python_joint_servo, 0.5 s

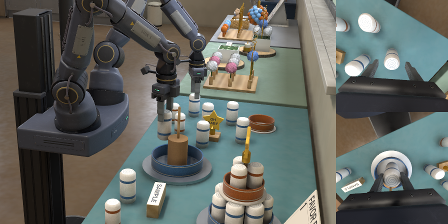R joints -13 21 9 117 -28 54 57, 369 -126 181, 0 -1 -100, 30 95 -1, 46. L joints 4 25 -21 110 -16 40 9, 399 354 108, 0 0 -100, -34 94 0, 76. Torso joints 514. Base. Camera 679 -1606 781, -19 91 -36, 98 21 3
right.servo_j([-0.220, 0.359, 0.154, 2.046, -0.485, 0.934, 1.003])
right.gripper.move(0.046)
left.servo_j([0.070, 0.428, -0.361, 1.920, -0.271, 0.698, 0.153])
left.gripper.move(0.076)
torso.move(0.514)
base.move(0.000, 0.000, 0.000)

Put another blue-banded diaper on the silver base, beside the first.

right.servo_j([-0.191, 0.541, 0.100, 2.115, -0.640, 0.694, 1.124])
right.gripper.move(0.040)
left.servo_j([0.097, 0.485, -0.358, 1.933, -0.265, 0.624, 0.145])
left.gripper.move(0.040)
